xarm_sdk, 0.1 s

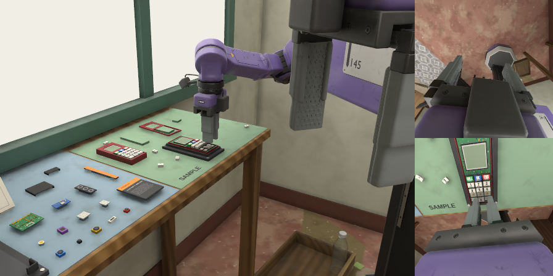R 350 -326 51, 0 0 -100, -71 -71 0, 18. L 463 362 325, 0 0 -100, 0 -100 0, 94. Base. Camera 640 590 432, -27 -89 -37, -96 29 1
right.set_servo_cartesian([349.6, -326.3, 50.6, -179.9, 0.1, -45.0])
right.set_gripper_position(164)
left.set_servo_cartesian([462.8, 361.8, 325.2, 180.0, 0.0, 0.0])
left.set_gripper_position(850)
base.move(0.0, 0.0, 0.0)

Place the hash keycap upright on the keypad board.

right.set_servo_cartesian([322.5, -351.6, 53.8, -179.9, 0.0, -21.3])
right.set_gripper_position(160)
left.set_servo_cartesian([462.4, 361.6, 325.4, 180.0, 0.0, 0.0])
